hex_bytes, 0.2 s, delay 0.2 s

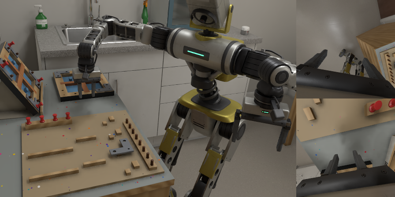R -238 590 1197, -4 99 10, -93 0 -37, 45. L 329 466 700, 0 100 0, -96 0 30, 110. Base. Camera 671, 2 45 89, 100 -6 0

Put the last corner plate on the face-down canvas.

A5977A7CD81A8367FD97D800800800800800800000800800800
